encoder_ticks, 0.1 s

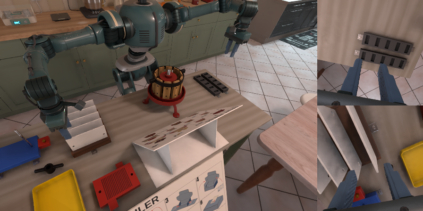R joints 85 89 -82 82 90 -94 -78, 372 -589 164, -1 1 -100, 95 -31 -1, 46. L joints 117 48 -102 92 109 -97 -53, 476 251 290, -1 -2 -100, -99 13 0, 28. Torso joints 380. Base. Camera 845 -563 677, -52 47 -71, 62 78 6
3018,3055,1115,2985,3069,983,1159,46,3382,2594,886,3098,3293,943,1440,28,380,0,0,2048

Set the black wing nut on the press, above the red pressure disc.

2989,3018,1111,2826,3067,1018,1047,46,3382,2593,885,3098,3293,943,1440,28,380,0,0,2048
